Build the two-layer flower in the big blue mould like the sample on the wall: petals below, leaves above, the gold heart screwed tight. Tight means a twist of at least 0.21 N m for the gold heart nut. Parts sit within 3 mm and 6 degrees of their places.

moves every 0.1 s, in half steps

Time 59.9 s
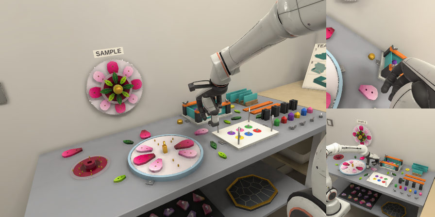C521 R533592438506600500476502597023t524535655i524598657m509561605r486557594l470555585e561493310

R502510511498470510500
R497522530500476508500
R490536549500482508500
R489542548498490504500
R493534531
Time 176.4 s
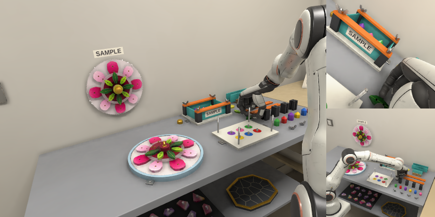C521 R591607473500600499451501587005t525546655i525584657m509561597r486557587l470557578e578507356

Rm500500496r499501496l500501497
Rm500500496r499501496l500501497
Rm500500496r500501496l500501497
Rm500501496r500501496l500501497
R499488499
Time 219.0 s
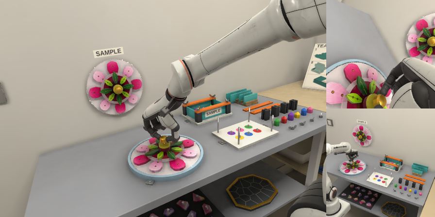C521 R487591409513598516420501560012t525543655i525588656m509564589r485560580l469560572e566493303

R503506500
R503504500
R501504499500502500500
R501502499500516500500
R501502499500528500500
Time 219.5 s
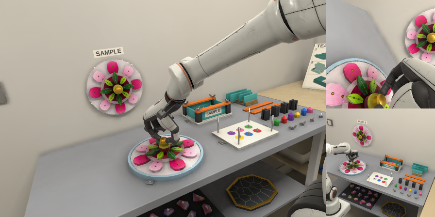C521 R488593409514598515425501566011t524544654i525588657m509564589r485560580l469560572e565493303

R501500499500534500500
R501500499500536500500
R501500499500536500500
R501500499500542500500
R501500499501552499500
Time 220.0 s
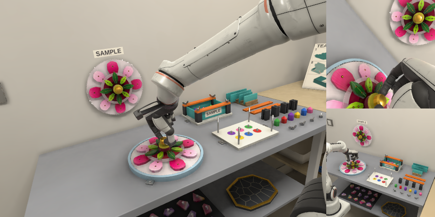C521 R488593408518598508454501589011t524544654i525589657m509564589r485560580l469560572e565493306

R501500499501558499500
R500498500501542499500
hold
hold
R503500500t502506498r500501499
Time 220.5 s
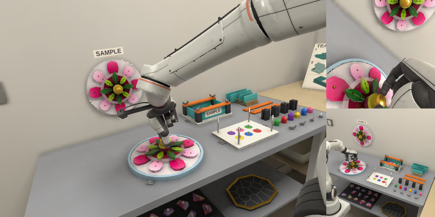C521 R488593408521598504477501597012t524543654i525588657m509564589r485560580l469560572e561493310

Rt501503499i501497499
Rt500499500i500501500r500499500
Rr500499500
Rt500498500i500502500
Rt500498500i500502500
Rt499496500i499504500
hold
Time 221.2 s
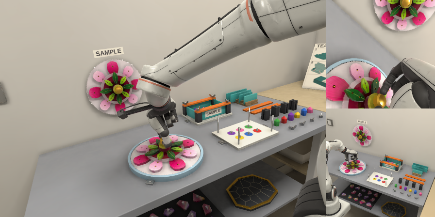C521 R488593408521598504477501597017t524540654i525592657m509564589r486560580l468560572e561493310

Rt500499500m500498507r500500505l500499502
Rm500499508r500499505l501497508
Rm500499508r500498510l501498505
R501498499498502507500m500500508l501498507
R504500499496502520500m500499508r500499507l501499506
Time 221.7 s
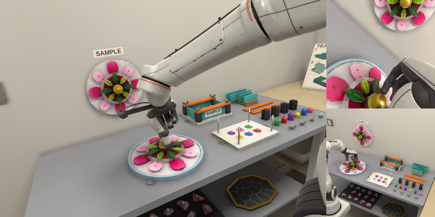C521 R488593408519598504477501597018t524539654i524594657m509563598r486558589l469557579e561493310

R506500500494500527500r500500503
R506498500494500527500i500500499m500500503r500500503
R503498500496500520500m500500502l501500501
R503498500
hold
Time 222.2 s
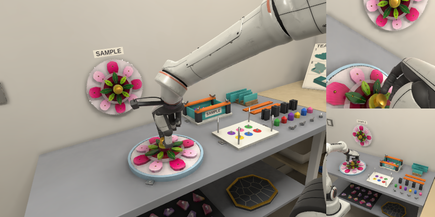C521 R488593408501600499477501597018t524539654i524594656m509562605r486558593l470556584e565493305

hold
R521500521
R531500537
R482500519
R430498488
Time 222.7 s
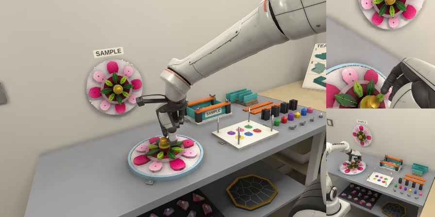C521 R489593412501600499477502597023t519534655i524594656m509562605r486558594l470556584e563493307

R442498456t506505500
R490498447t506508498
R554500468t501502500
R585500505
R563504540t499499500
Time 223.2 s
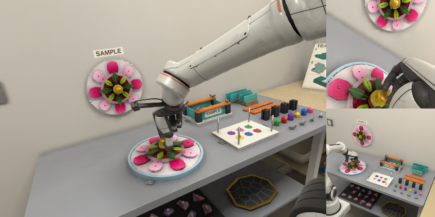C521 R491593406501600500477500597020t525540655i524600658m509562606r486558594l470556584e568493301

R508500554i500493498
R449498533i500499500
R418500493
R442500456
R489500446t507508499
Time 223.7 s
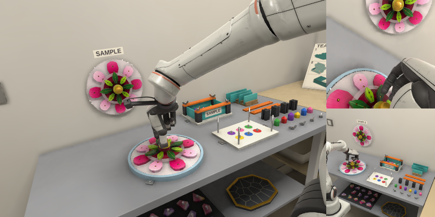C521 R482593408501600499477501597020t523537655i524594656m509562605r486558594l470556584e563493308

R551500467t502503500
R583498506t500501500
R566504540
R511500554t499499500i500493498
R449500533i500499500
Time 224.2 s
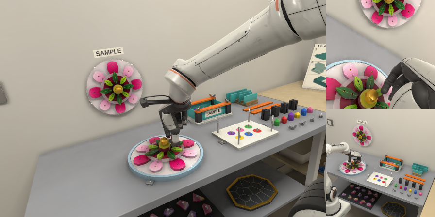C521 R493593411500600499477501597017t524539655i524595657m509562606r486558594l470556584e565493304

R418500493
R442498456
R490496444t507509498
R553500466t502503499
R585500505t500501500
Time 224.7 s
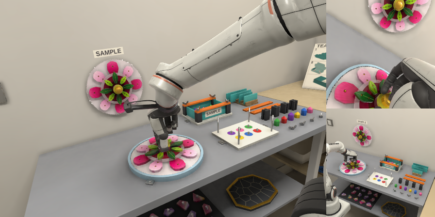C521 R484593404501600500477500597018t525539655i524595657m509562606r486558594l470556584e567493303

R564504542t499499500
R508500554i501493497
R449498533i500498499
R418500493i500499500
R442498456i500501501
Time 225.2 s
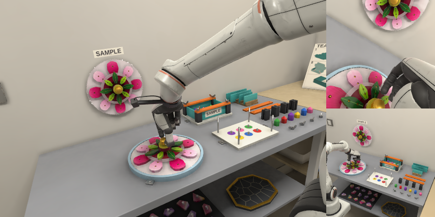C521 R485594410501600498477502597025t520532656i524594656m509562606r486558594l470556584e562493309

R492498446t506508498
R554498468t501503500
R585498505t500501500
R563502540i499494498
R508500554t499499500i500493497
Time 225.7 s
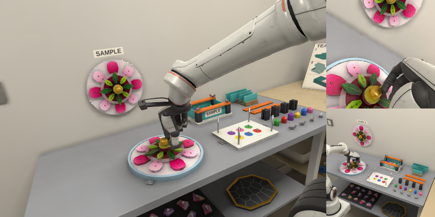C521 R493593408500600499477501597018t524540655i524596657m509562606r486558594l470556584e567493302

R449500533t500499500i500498499
R417500494
R440498457i500501500
R490498444t506509498
R553500466t501503499
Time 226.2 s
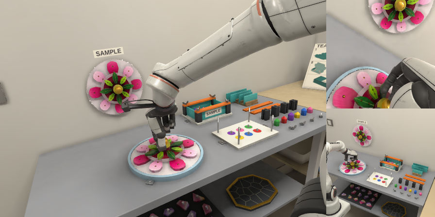C521 R483594405501600500477501597019t524538655i524595656m509562606r486558594l470556584e565493306

R585498505t500501500
R564502542i500494499
R510500556t499499500i500492498
R449500533i500498500
R418500493
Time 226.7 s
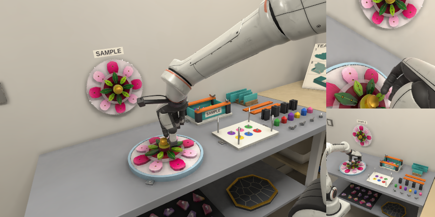C521 R489594412501600498477502597021t518535655i524594656m509562605r486558594l470556584e563493307

R442496456t506504500i500501500
R489494446t507508498
R553498466t502503499
R585500505t500501500
R563504540t499499500i500494498
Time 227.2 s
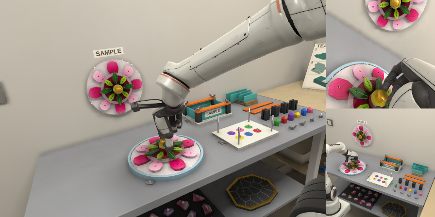C521 R491594405501600500477500597020t525540654i524600658m509562606r486558594l470556584e568493302

R510500556i500492498
R449498533i500498500
R421500496
R460498477t506504500i500501500
R515500481t507509499
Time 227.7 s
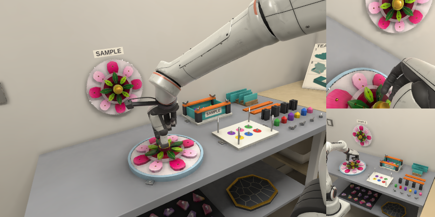C521 R484594410501600499477501597021t523536655i524594657m509562605r486558594l470556584e562493308

R533500486t503506499
Rt501503499
Rt499499500
hold
R505498503
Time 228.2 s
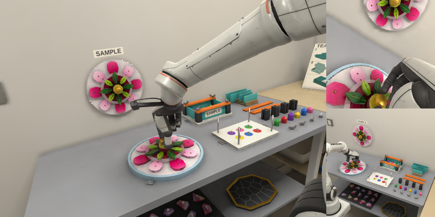C521 R487594408501600499477501597017t525540655i524595656m509562606r486558594l470556584e565493305

R523498520
R528498534
R481500517
R430500488
R442498456t504506499
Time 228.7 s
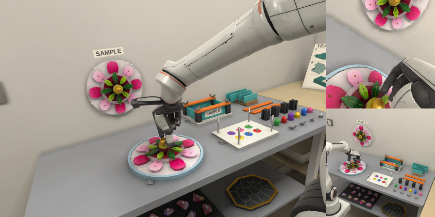C521 R485594410501600499477502597025t520532657i524595656m509562606r486558594l470556584e562493308

R489496446t506509497
R553498466t501502499
R583498506
R557504540i499494498
R500502551t499499500i500492498
